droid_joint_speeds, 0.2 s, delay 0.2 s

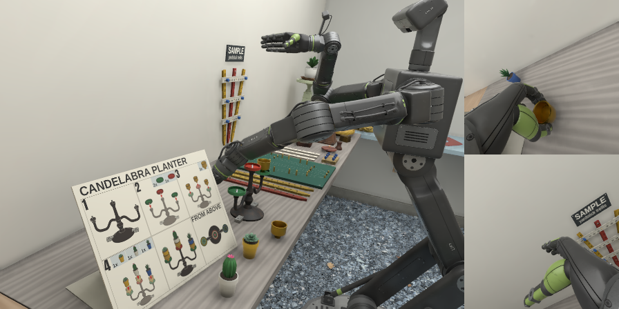R joints 68 34 -26 130 32 -89 115, 505 -122 570, 62 75 -23, 78 -61 13, 96, tips 15 -12 123, 21 106 124, 4 106 125, -13 107 122, -28 104 102. L joints 79 33 -114 70 48 -43 81, 625 254 35, -1 1 -100, -97 -24 1, 40, tips 15 -18 124, 24 -74 125, 6 -72 125, -10 -40 59, -21 -40 54. Torso joints 446. Base. Camera 296 1258 545, 22 -93 -29, -96 -26 9

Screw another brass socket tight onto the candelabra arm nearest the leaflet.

[0.01, 0.00, 0.00, -0.01, 0.01, 0.00, 0.00, 0.00, 0.000, 0.000, 0.000, 0.000, 0.000, 0.000, 0.000, 0.000, 0.000, 0.000, 0.000, 0.000, 0.000, 0.000, 0.000, 0.33, -0.16, 0.04, 0.19, 0.22, -0.65, 0.36, 0.74, 0.000, 0.000, 0.000, 0.000, 0.000, 0.000, 0.000, 0.000, 0.000, -0.005, -0.005, -0.007, -0.001, -0.004, -0.007, -0.003, 0.000, 0.000, 0.00]
